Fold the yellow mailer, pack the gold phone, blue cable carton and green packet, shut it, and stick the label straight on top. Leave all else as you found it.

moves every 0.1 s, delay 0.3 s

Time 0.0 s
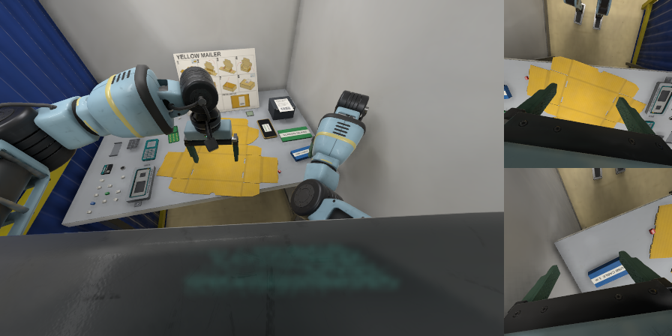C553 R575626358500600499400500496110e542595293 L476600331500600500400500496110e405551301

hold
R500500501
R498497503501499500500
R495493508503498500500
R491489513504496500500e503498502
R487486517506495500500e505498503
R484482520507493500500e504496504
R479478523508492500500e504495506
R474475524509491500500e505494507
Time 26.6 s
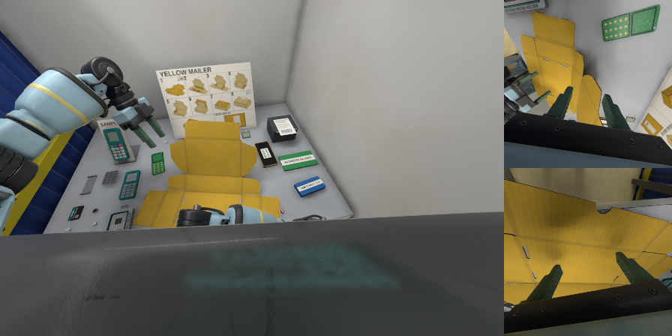C553 R463641299485591538407500463099e545612276 L423602355533593481510516598055e388558290

B466533463
L499501500 B466533462
B467531464
B471528468
B476522474
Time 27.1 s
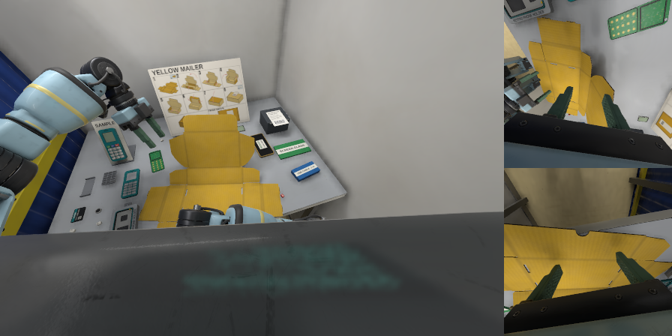C553 R463641299485591538407500463099e545612276 L423602355533592481510516598055e388558290

B483515481
B492508490
hold
hold
hold
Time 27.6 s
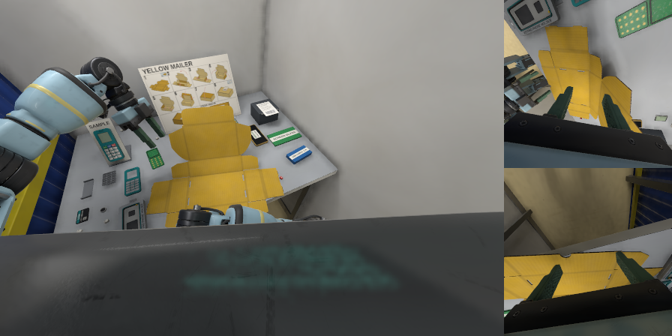C553 R464641299485591538407500463099e546612277 L423602355533592482510516598055e389558291

hold
hold
hold
hold
hold
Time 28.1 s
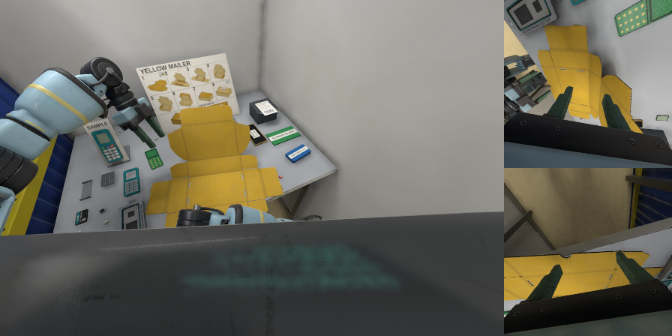C553 R463641299485591538407500463099e545612276 L423602355533592481510516598055e388558290

hold
R517492498499504500473 L512511494501498500500
R535486496499508500460 L525523488503496500497
R549494494498511499460 L534532483504494500500
R554506493498512499460 L538534482505492499500
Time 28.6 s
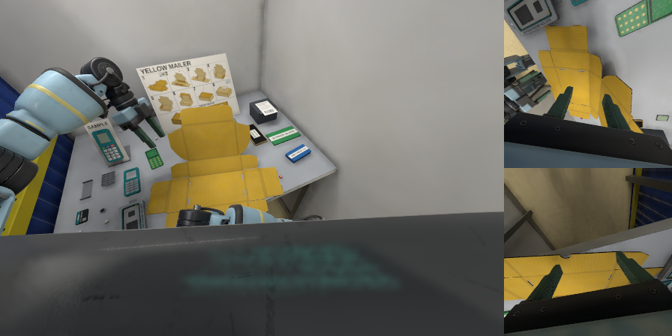C553 R464641299485591538407500464099e546612276 L423603355533593482510516598055e388558290

R546515494499511499472e538510489 L539538482505492498500
R533517496499508499500 L539539483505492497500
R517511498 L538540486505492496500
L537541489505492496500
L531535492505493497500
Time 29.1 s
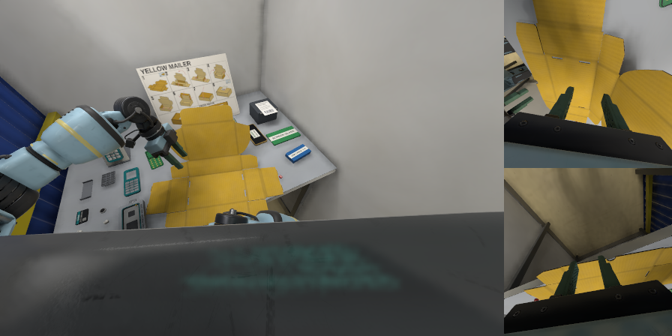C553 R488642296493592537402500482037e563618272 L443621346536593494497507600052e383568283

L522526495504495497500
L511514497502497498497
R500501500500501500500
hold
R500500500500500500500
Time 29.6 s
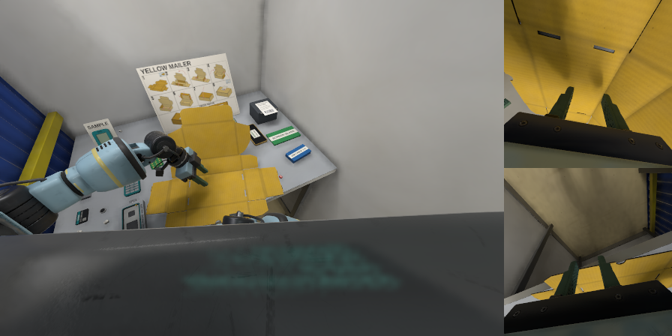C553 R491644295494593537401500484037e567618271 L459639341542591506485500599052e386580279

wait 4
L500500501
R501500501 L501499501
L501499501
hold
hold
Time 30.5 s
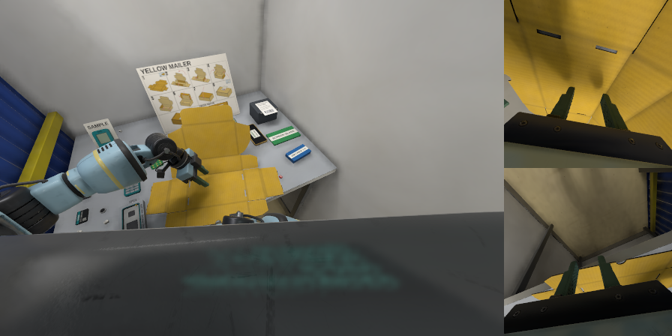C553 R491644295494593537401500484037e567618270 L459640341542591507484500599049e386580279

hold
R501507503501500500500 L502508497500501500500
R502514505502500500500 L503515495
R502515507502500500500 L502514496
R500513508502500501500 L501507499
R499510507 L501505500
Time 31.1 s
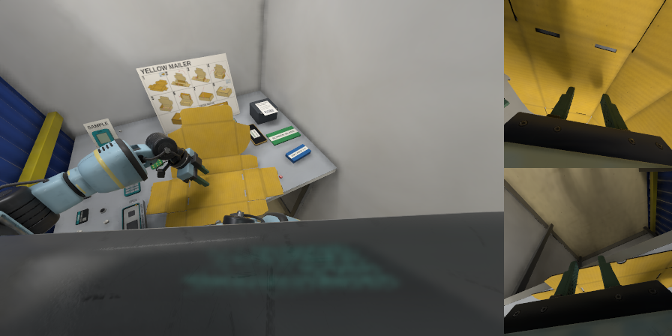C553 R491645296494592538401500484037e568618270 L459640341542591507485500599049e386581279

R499507505 L500505500
R499504504 L500503500
hold
R500500500
hold
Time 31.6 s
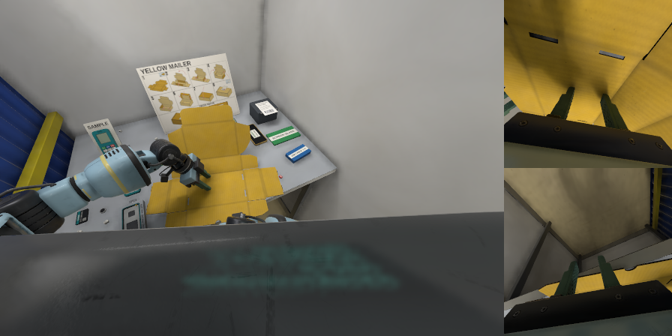C553 R492651300494591540401500485037e570619270 L460645340542591506485500599049e387583279

R500500500 L500503500
R499500503 L500507500
R499500506 L500510500
R499497507 L500511500
R499493507
R499486507496500499500
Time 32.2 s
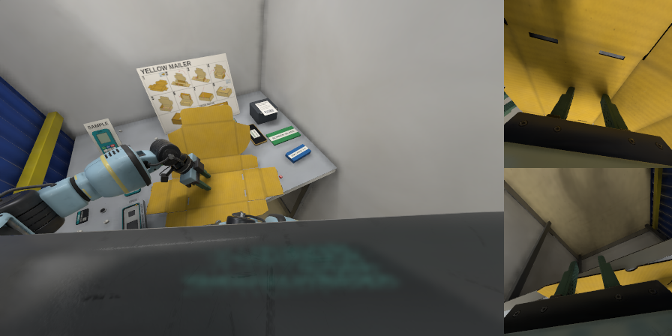C553 R491652301494591540401500484037e570619270 L460645340542590506485500599049e387583279

R499480507491500498500
R498476510488500498500e485491517
R497476513486500498500e483489518
R496477517490500499500e484489516
R495481520494500499500e488488516
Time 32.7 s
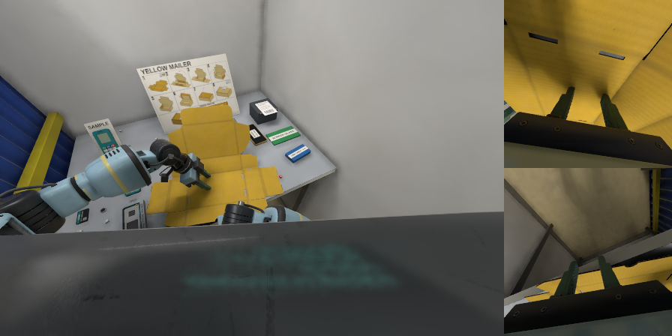C553 R491647303495594533401500484037e567617273 L460645341542590507485500599049e387583279

R495487522496500499500e492485519
R495492525497500500500e497482522
R496496526498501500500e501482522
R497500525500501500500e502483520
R498502522503500500500e503489513
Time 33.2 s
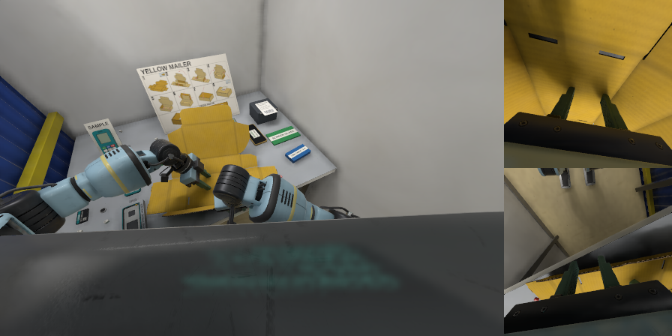C553 R490636310498599515401500484037e560611283 L460645341542590507484500599049e387583279

R498503519507500501500e504495506
R498505517509501502500
R498506516511501502500
R498507515511501502500
R499508513510500502500
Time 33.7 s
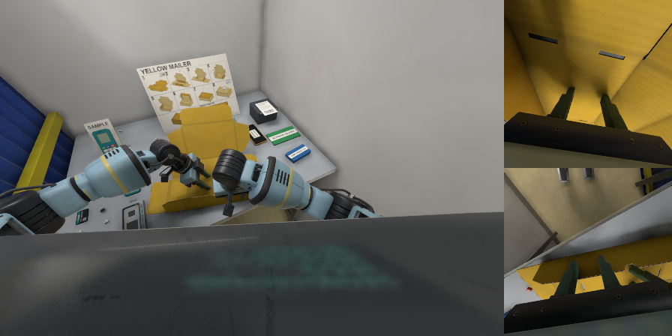C553 R488636320497598518401500484037e560604290 L460645341543590507484500599049e387583279

R500505509506500501500
hold
hold
R503495490499500499500 L500497499
R507491475497500499489 L498482500500501501507
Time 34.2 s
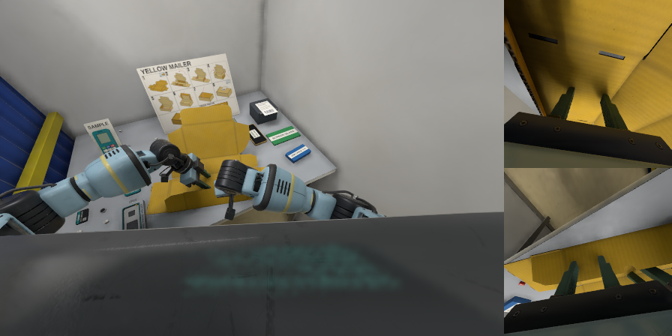C553 R487638326494594533401499484037e563605290 L460645341543590507484500599049e387583279

R517496462496501499500 L492467506501500501500
R523500456496501499515 L483462511500500502516
R510489464e507504494 L478462515500500502500
R490474480500499501540e490486515 L476461519500500502509
R475469502502499501540e480469531 L473462521
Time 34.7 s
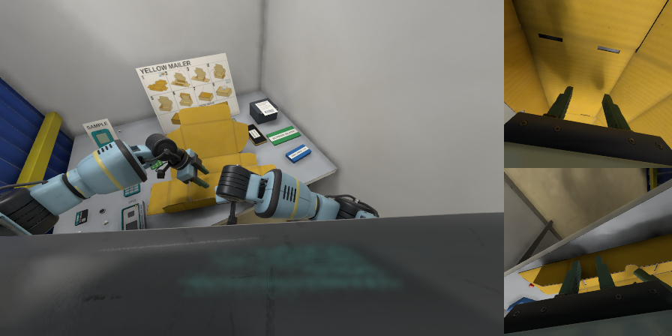C553 R491636315495595530401500484026e566607286 L459637341541591507485500599056e386580278

R469476521504499500540e477460537 L472463522499499502511
R468491533505499500530e480460532 L472464523500499503500
R471508538505500501500e483474518 L472467525500500504515
R474523536505500501500e485491504 L471469528499500504500
R478533530505499501500 L471476530499499504511
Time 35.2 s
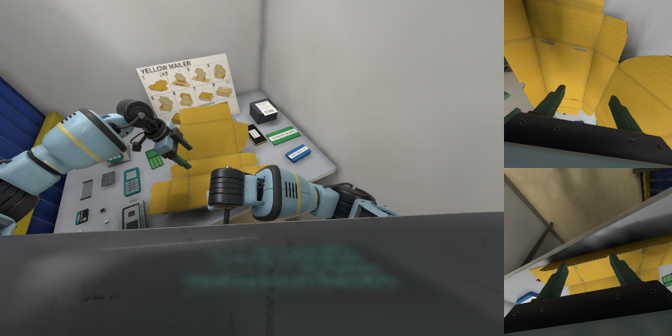C553 R485624310494594533401499483083e561598295 L445616351538592507484499599085e383569282

R485534522504499501500 L476494530498499506500
R490528513503500501500 L483513527498500508500
R495516506 L496524515498500507500
L505526503
L505517499500499502500
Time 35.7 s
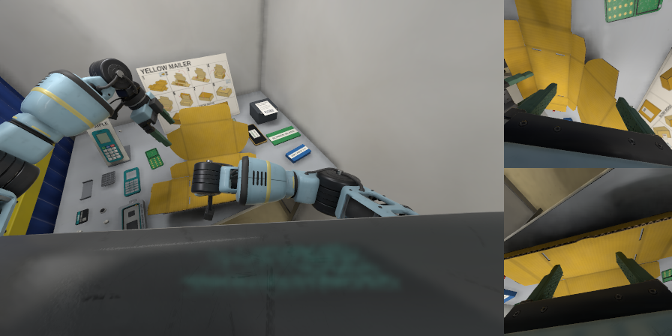C553 R472636328493591541401500483099e553592299 L430602367531595506483499599110e390559291

L502507499
hold
hold
hold
R500501500
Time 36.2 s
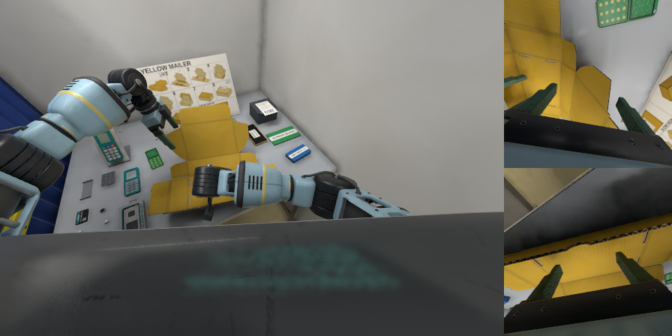C553 R471640329493590542401500483099e551593298 L430611371524597504483500599110e395561294

hold
R500502500 L500501500
hold
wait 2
R499507503500498500500 L498501502500499500500
R498513505500497500500 L497502504500498500500
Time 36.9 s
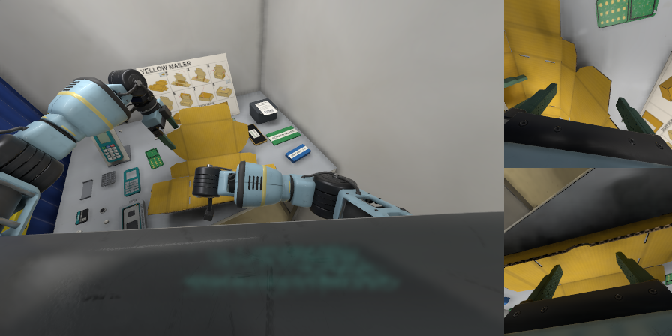C553 R471640329493591542401500483099e551593297 L430611371524597504483500599110e395561294

R499512504 L498501503
R499508501 L499500501
R499506499
R500505499
hold
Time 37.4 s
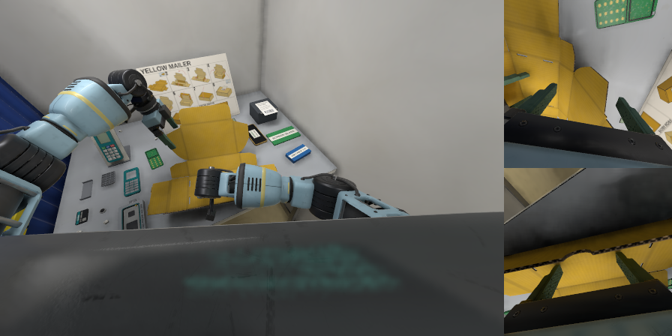C553 R471645331492591542402500480099e551594297 L429612372524597505481500598110e396561294

R501504500
hold
hold
hold
hold
L500499501
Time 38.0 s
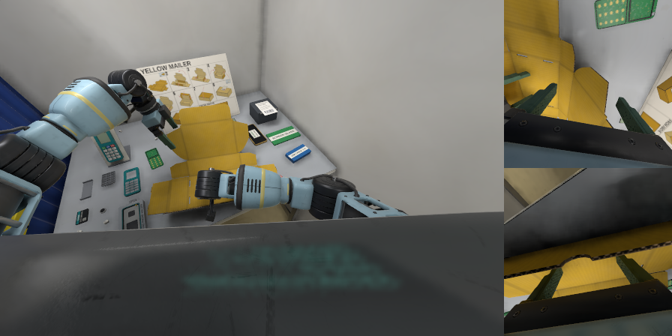C553 R470645331491590542402500480099e551595296 L429612372524597505481500598110e396561295

hold
L500499501
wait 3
R501508500 L502503490498500499500
R501511500 L503504481496500498485
R501512500 L503496479494501496500
L503487482493501494461
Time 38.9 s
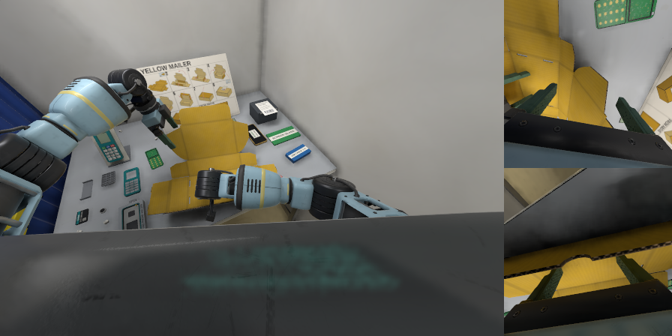C553 R470645331491590542402500480099e551595296 L429612372524597505481500598110e396561295

L503487484492501493500
L502491486492501493465
L500498492492501494500
L497504500492501495468
L497508506
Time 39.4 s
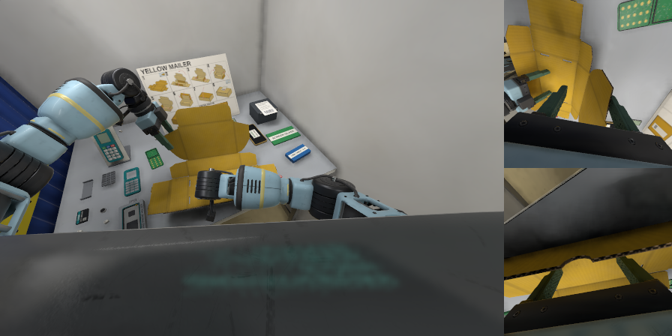C553 R470646331491590543402500480099e551595297 L430608362532595494483512598070e391562292

L498508509500501500468
L497506510
L498504511
L498504506
hold
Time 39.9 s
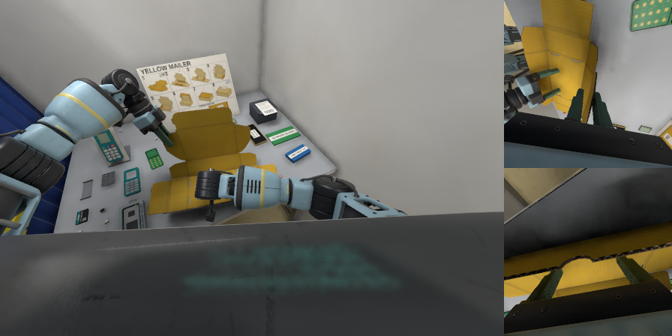C553 R470646331491590543402500480099e551595296 L430610361538591484486523596010e395562294

hold
L500497498498500500500
L501493495496500500500
L501491493496501500500
L502490491497501500500
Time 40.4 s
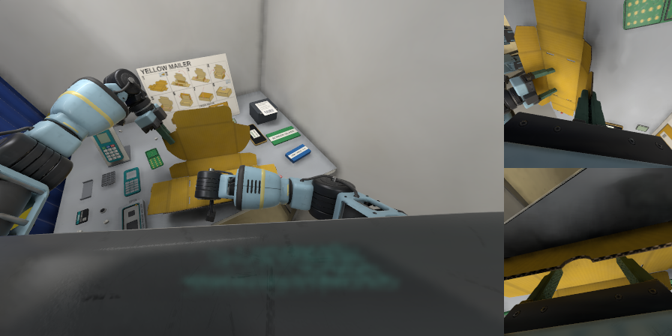C553 R470646331491590543402500480099e551595296 L429611364538591485486522596002e398562296

L502490490497501500500
L502489490
L502493488497501500500
L503497485
L504500480500501500500
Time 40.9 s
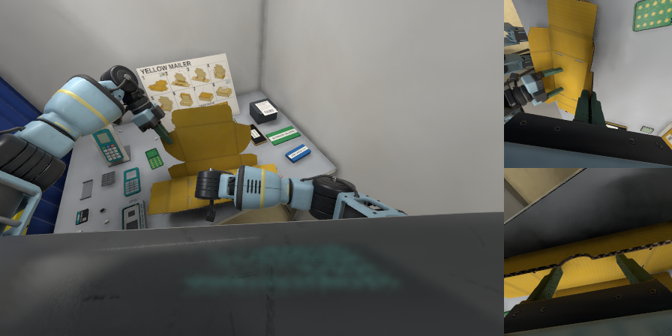C553 R470645331491590543402500480099e551595296 L430607359538590481486526595002e395561294

L505500477504500501500
L503500483
hold
hold
L501500499
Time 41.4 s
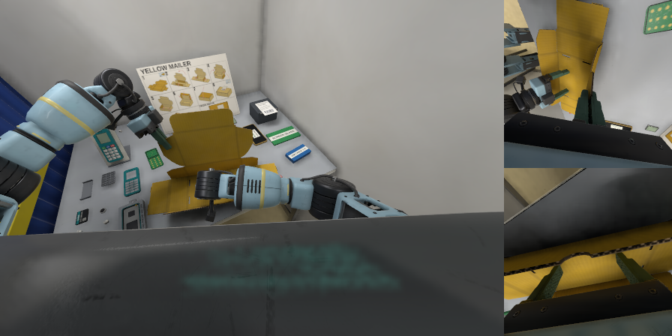C553 R470645331491590543402500480099e551595296 L432606351537592486485521597003e385563286

L501500497498501500500
L503503486504500501500
L506506475509499502500
L507507470511499503500
L506510471511499502500
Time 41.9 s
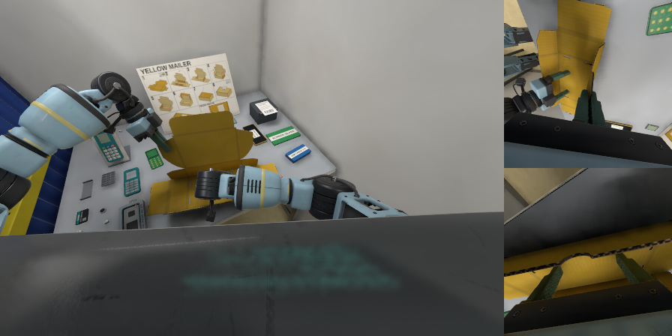C553 R470645331491590543402500480099e551595296 L432606349537592487485519597003e383563285

L506512474510499502500
L504511480507499501500
R500512502 L500502500498500499500
R498512504 L495492520489502498500
R497512506 L493490528487503497500
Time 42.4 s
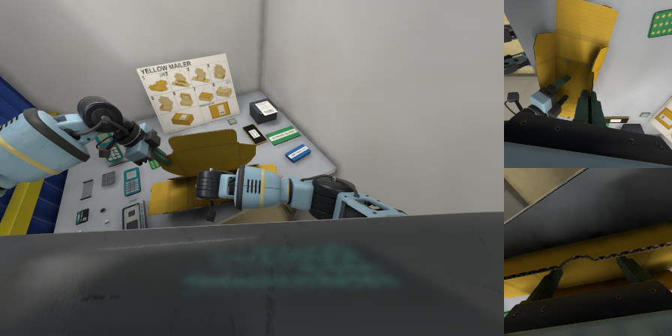C553 R470646331491590543402500480099e551595297 L435610336531594514480493598003e370564268

R495512509 L492494527488503497500
R493512511 L492495527488502497500
R494512511 L492496528488502498500
R494512512 L492498528489502498500
R494512512e492497500 L491500527489502498500
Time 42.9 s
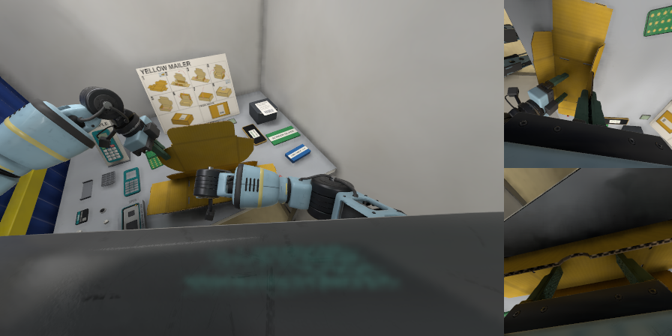C553 R469645332492591542402500480098e549595297 L432607344534594503482504598003e375564276

R495512511e494497500 L491500527490502498500
R495512511 L492500521493501498500
R496512510 L494499512
R497512508 L496499505
hold
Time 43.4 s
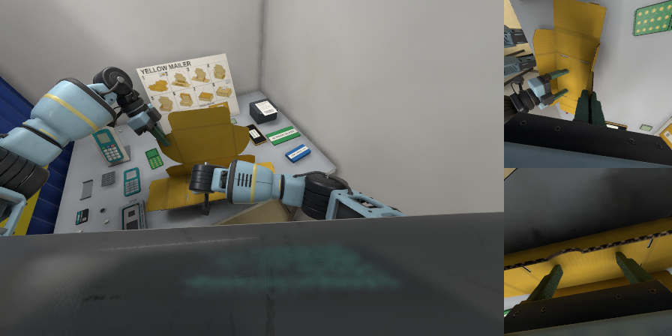C553 R465645336492590542402500481099e545592297 L429607358537591483486523596002e391562292

L498499502
hold
hold
R500512501 L497498506499501500522
R500512500 L496499511501500500540
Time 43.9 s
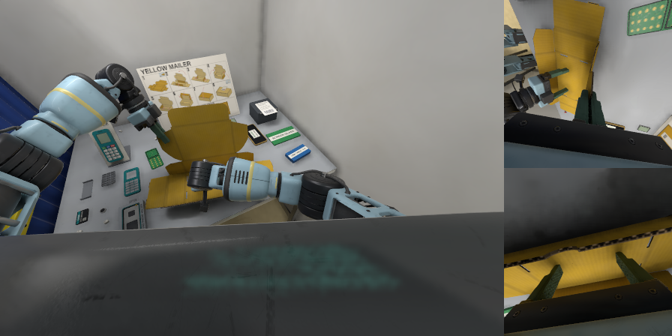C553 R464645338492591542402500480099e543591297 L427607361538591482486525596002e395561295

R500512499 L494504517507498501540
L492508521513497503540
L488509524515497504540
R500509499 L483509523515498503516
R501497499 L468500513511498502500
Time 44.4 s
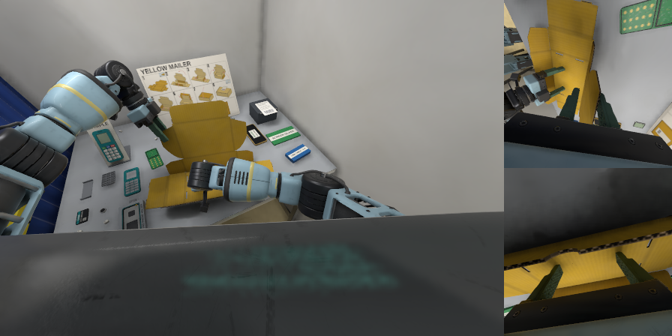C553 R464646338491590543402500480099e543591297 L426607365537592487485520597039e397559296

R501485499 L458490501506498501500
R500483500 L470489497503499501500
hold
L500502500
L501503501500500500500
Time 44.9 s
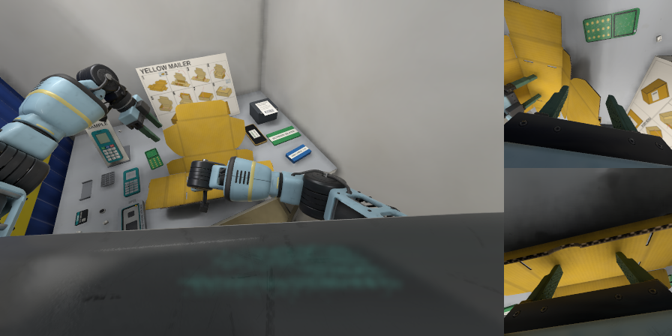C553 R465643337492590542402500480099e544591297 L413607373533594509480498598070e390559290

L500502500
hold
hold
R500501500
hold
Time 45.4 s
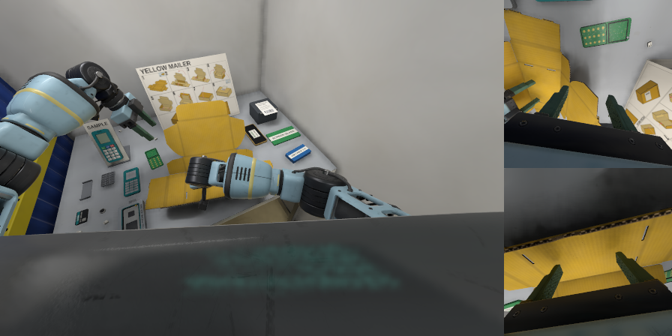C553 R465641337492590542402500480099e544590298 L410606373533594510480496598070e389559290

hold
hold
hold
L500502499
hold
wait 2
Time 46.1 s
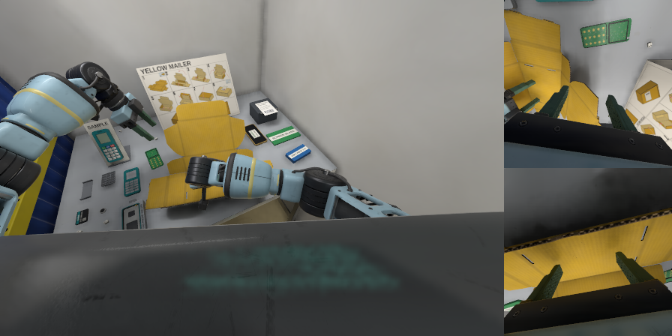C553 R465641337492590542402500480099e544590298 L410606373533594510480496598070e389559290

B500501505
B500505520
L499501500 B499509537
B499511547
B499511545
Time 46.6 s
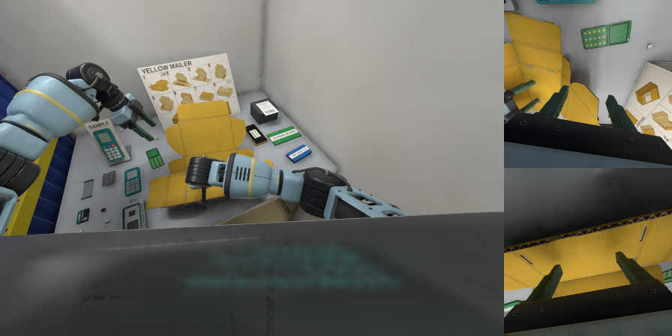C553 R464641337492591542402500480099e544590297 L410606372533594510480496598070e389559290

B500508532
B500503513
hold
hold
hold
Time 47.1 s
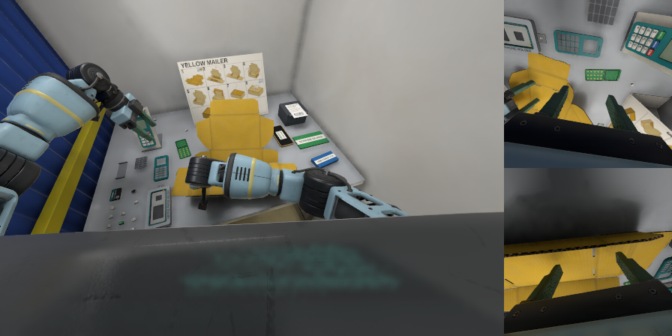C553 R465641338492591542402500480099e546590298 L410607373533594510480496598070e390559291

hold
hold
hold
hold
R512490497500500501491 L504501498503508502500
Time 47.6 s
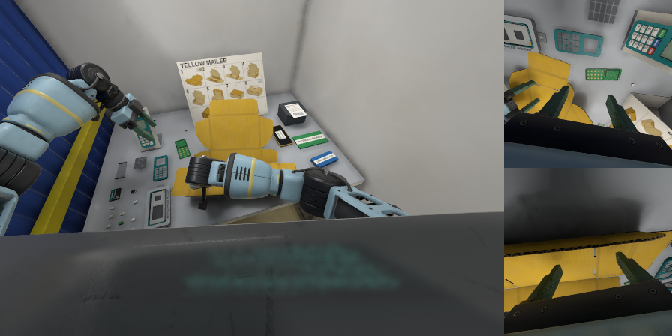C553 R465641337492591542402500480099e545590298 L410607373533594510480496598070e389559290

R525479494501501503477 L508503496507516503500
R536474491501501504500 L512504495509522504500
R541473487501501504480 L513505495509525505500
R543475484500501504500e548500502 L513505495510526506500
R545479480499502504479e549500499 L513505494510527506500
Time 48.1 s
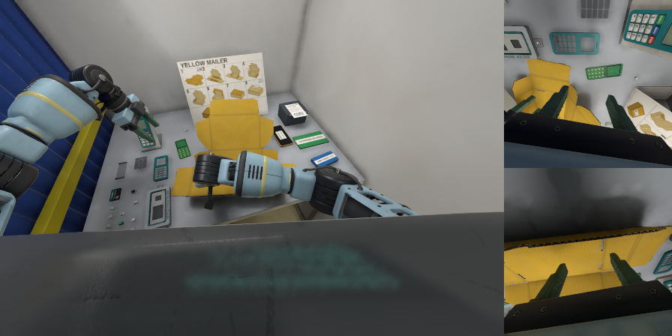C553 R472635336489590543402497481076e551591299 L413607371532594512496489599070e387560289

R546484478499502504500 L513506494509527506500
R547490476498501504474 L513506494509526506500
R548496475497501504500 L514505495509526506500
R547504475496502505473 L514505495509527506500
R546514478494502505500e555501472 L514506494509527506500
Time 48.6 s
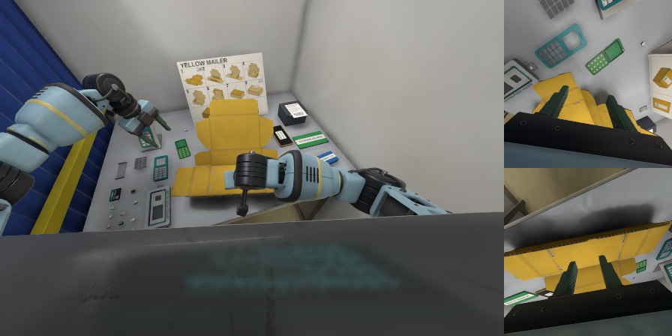C553 R496623325482588543402489483034e577592299 L420610368528595514547474585070e385562286

R544523483492502504500e553497470 L513505494508526507500
R539532494491502504500 L513506494508526507500
R533537504490502503500 L514506495508527507500
R523533511491501502500 L512506495508527507500
R513525513494501502500 L513506495507527507500
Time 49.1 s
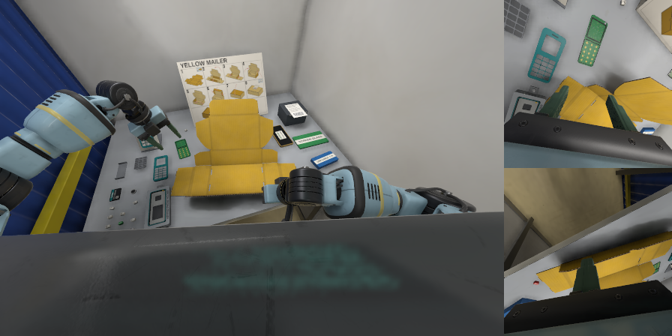C553 R520630314476591535403479488000e606593286 L427613365524596517584471545070e384564285

R506514508497501501500 L513507494507527508500
L514506494507526508500
L513506494507526508500
L513506494507527508497
R500500500 L513506494507527508500
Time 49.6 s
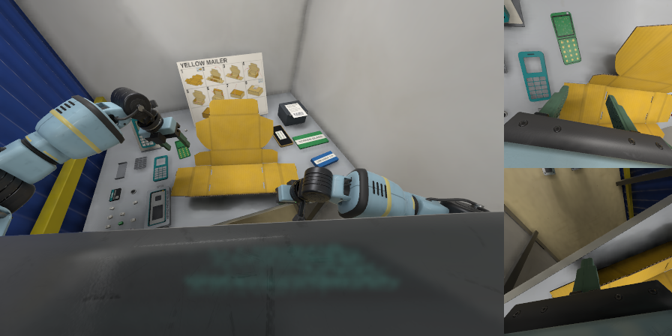C553 R529643319473593525404474493000e616592277 L435617362520596520598481493070e384565284

L514506495506527508500
L514507495506527508500
L514507494506527509500
L513507494505527509500
L513506495505526509500
